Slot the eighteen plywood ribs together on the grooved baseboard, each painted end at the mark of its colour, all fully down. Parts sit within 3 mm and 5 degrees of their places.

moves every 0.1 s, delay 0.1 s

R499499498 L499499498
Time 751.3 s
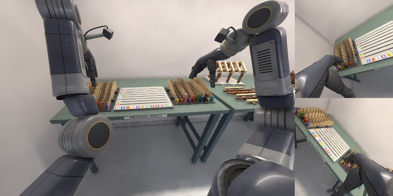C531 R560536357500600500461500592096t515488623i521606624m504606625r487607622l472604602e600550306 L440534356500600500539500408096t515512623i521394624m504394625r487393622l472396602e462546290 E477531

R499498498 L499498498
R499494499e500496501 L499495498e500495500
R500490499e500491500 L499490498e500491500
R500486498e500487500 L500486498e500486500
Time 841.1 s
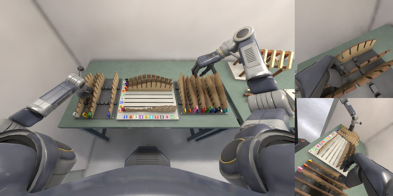C557 R576603363500600500400500500016t515532624i524562625m506563625r491540566l478539559e606573294 L393646363528590535596473492003t515463624i521445625m504444625r487445622l472447609e380580269 E500557

hold
L502498499t502480492
L502489499
L502479499501500501500
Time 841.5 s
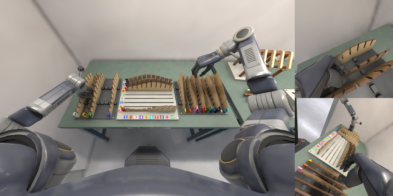C557 R576604363500600500400500500016t515532624i524562625m506563625r491540566l478539559e606573294 L393646363528590535596473492002t515462624i521445625m504444625r487445622l472448609e379580269 E500557

L501475499502501506500
L499476498502502512500e497485507
L498476498502502516500t502483493i500512495e498483510
L497473499502502517500e499484510
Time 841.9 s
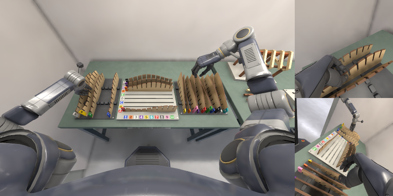C557 R576603363500600500400500500016t515532624i524562625m506563625r491540566l478539559e606573294 L393637363520591536598482490001t516460624i521443626m504445625r488447621l472448609e378575270 E500557

L498462499502502512500e498480508
L499450498501501506500e496476504
L501445497501501503500e496474502
L507448497500504501500e496474500
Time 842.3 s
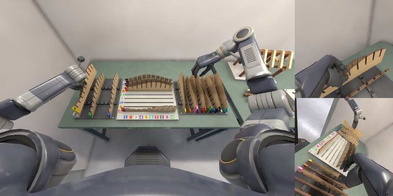C557 R576604363500600500400500500016t515532624i524562625m506563625r491540566l478539559e606573293 L391621363504592538599500487001t516460624i522444626m504445625r488447621l472448609e376567272 E500557

L522464494500510500500e499482501
L537482491500515500500t500483493i498513494e498491498
L545493489500518500500e500496501
L546497489500519500500e500500501
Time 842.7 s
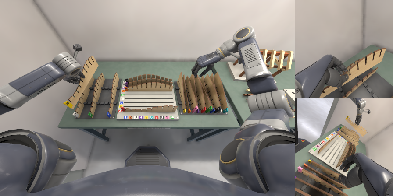C557 R576604363500600500400500500016t515532624i524562625m506563625r491540566l478539559e606573294 L400605361508592537597502474001t516460624i522444626m504445625r488447621l472448609e375559272 E500557

L546499489500519500500e501502503
L545500489500519500500e502499506
L545500488500519500500e504500509
L545499489500519500500e505501511
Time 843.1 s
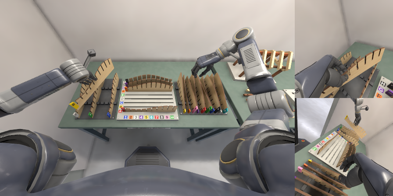C557 R576604363500600500400500500016t515532624i524562625m506563625r491540566l478539559e606574294 L421605356518593533585502448001t516460624i521443625m504445625r488447621l472448609e376558273 E500557

L546499489500519501500t500484494r500503499e504499513
L546499489500519501500e506498516
L545499489500519500500e509500517
L545499489500519500500e508501517
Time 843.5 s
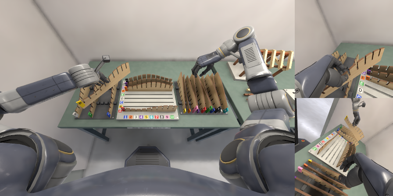C557 R576603363500600500400500500016t515532624i524562625m506563625r491540566l478539559e606573294 L441604351525593527567503426001t516460624i521444625m504445625r488448621l472448609e378557279 E500557

L545499489500519501500e510500520
L546499489500519501500e513500523
L546499489500519501500t499484494m500503499e515499524
L546499489500519501500e518499525
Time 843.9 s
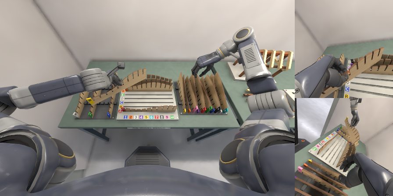C557 R576604363500600500400500500016t515532624i524562625m506563625r491540566l478539559e606573294 L461605347530593518543504410001t516460624i521444625m504445625r487448621l472448609e383558287 E500557

L545498489500519500500e518498523
L545499489500519500500e520499523
L545499489500519501500e522500524
L545501489501518501500e525502524
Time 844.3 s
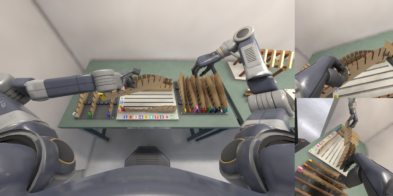C557 R576603363500600500400500500016t515532624i524562625m506563625r491540566l478539559e606573294 L481604342533594509515504401001t515460624i520444625m504445625r487448621l472448609e391557298 E500557

L541509490501517501500e525504521
L535519492500515501500r501504498e520511516
L521525494500509500500e512517508
L507524497e505516502
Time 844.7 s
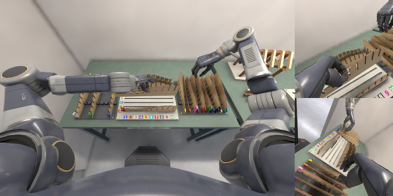C557 R576604363500600500400500500016t515532624i524562625m506563625r491540566l478539559e606573293 L499609338532595500489504401001t515460624i520444625m504445625r487448621l472448609e401559307 E500557

L499514499e500509499
L498504499
hold
hold
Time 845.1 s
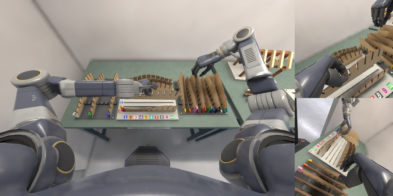C557 R576604363500600500400500500016t515532624i524562625m506563625r491540566l478539559e606573293 L502616337532595500487504401001t515460624i520444625m504445625r488448621l472448609e403563308 E500557

hold
L498511499499502500500
L497524499498504500500
L497535499499504500500e497518494
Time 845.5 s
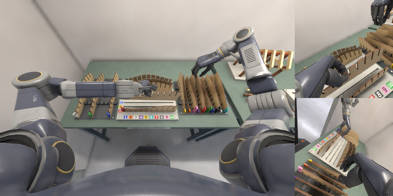C557 R576604363500600500400500500016t515532624i524562625m506563625r491540566l478539559e606573293 L501619337532595498485503401001t515460624i520444625m504445625r488448621l472448609e402564307 E500557

L498539499500502500500e500521495
L498534498e502519496
L499525498t498484494r500502499
L499517499
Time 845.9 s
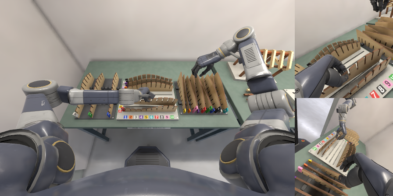C557 R576603363500600500400500500016t515532624i524562625m506563625r491540566l478539559e606573293 L501634337532595497482502402001t515460624i520444625m504445625r488448621l472448609e402572305 E500557

L499512499
L499506499500499500500
L499503499500498500500
L500501499500497500500
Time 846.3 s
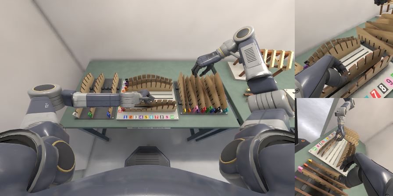C557 R576603363500600500400500500016t515532624i524562625m506563625r491540566l478539559e606573294 L501639337532595497483502401001t515460624i520444625m504445625r487448621l472448609e402577304 E500557

L500501499500497500500
L500501499500497500500
L499501499500497500500
L499501499500500500500
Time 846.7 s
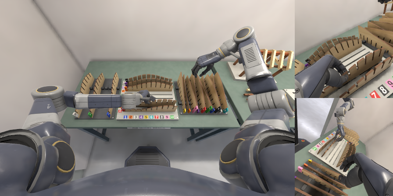C557 R576603363500600500400500500016t515532624i524562625m506563625r491540566l478539559e606573294 L501640337532595498488502401001t515460624i520444625m504445625r487448621l472448609e403579304 E500557

L499501499500502500500r501504498
L499501499500502500500
L499500499
hold
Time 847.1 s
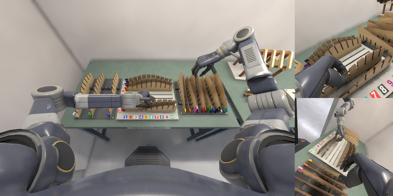C557 R576603363500600500400500500016t515532624i524562625m506563625r491540566l478539559e606573294 L501640337532595497486502401001t515460624i520444625m504445625r488448621l472448609e403579304 E500557

hold
hold
L501501498502500499500
L502502498503500499500
L503503498
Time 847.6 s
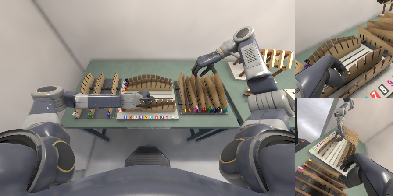C557 R576603363500600500400500500016t515532624i524562625m506563625r491540566l478539559e606573294 L501640337532595498486503401001t515460624i520444625m504445625r488448621l472448609e403580303 E500557

L504504498
L503506499500500498500
L501507499500501497500
L499509499500500496500i500513495r500502499e495506493
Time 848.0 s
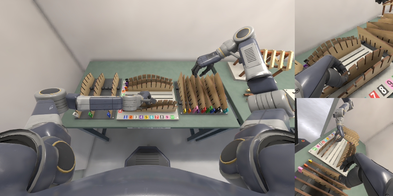C557 R576603363500600500400500500016t515532624i524562625m506563625r491540566l478539559e606573294 L502642337533594500486505401001t515460624i520444625m504445625r488448621l472448609e404582303 E500557

L497509498500500496500e495506492
L498507498e497505495
Le499502498
L499502499
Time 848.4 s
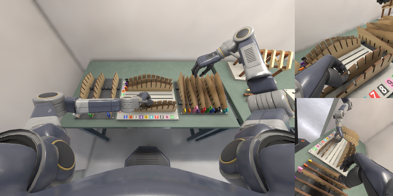C557 R576603363500600500400500500016t515532624i524562625m506563625r491540566l478539559e606573294 L502644337538593500486506401001t515461624i522444625m504445625r488448621l472448609e402584300 E500557

L499501499
hold
L499501499
hold
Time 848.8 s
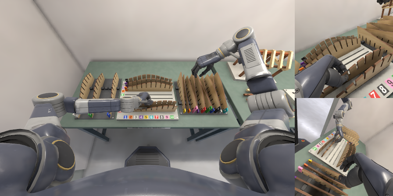C557 R576604363500600500400500500016t515532624i524562625m506563625r491540566l478539559e606573294 L501645337538593500486505401001t515461624i522444625m504445625r488448621l472448609e401584299 E500557

hold
L499499499
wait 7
Lt499488496i499509497m500501500r500501499
Lt500497499i500503499r500501500
Lt500501500i500499500m500499500r500499500l500499500
Lt500502500i500498500m500498500r500498500l500497500
Lt499503500i500496500m500496500r500496500l500496500
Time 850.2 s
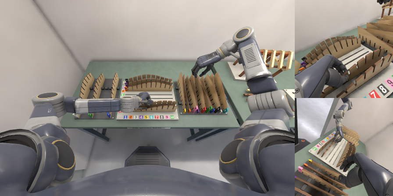C557 R576604363500600500400500500016t515532624i524562625m506563625r491540566l478539559e606573294 L501644337538593500486505401003t515462624i522443626m504445625r488448621l472448609e401584299 E500557

Lt500503500i500496500m500496500r500496500l500495500
Lt500503500i500498500l500497500
Lm500498500r500495500l500494500
Lr500496501l500494500
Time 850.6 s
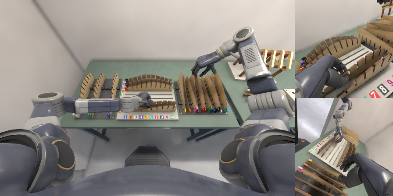C557 R576604363500600500400500500016t515532624i524562625m506563625r491540566l478539559e606573294 L501645337538593499486505401011t515466624i522439625m504441625r488444621l472443609e401584299 E500557

Lt500501500m500499500r500496501
L500496499t500502500i499499500m500498500r500497501l500497500
L499484499r500498500
L497471500500499500500t500502500i500498500r500498500l501498500
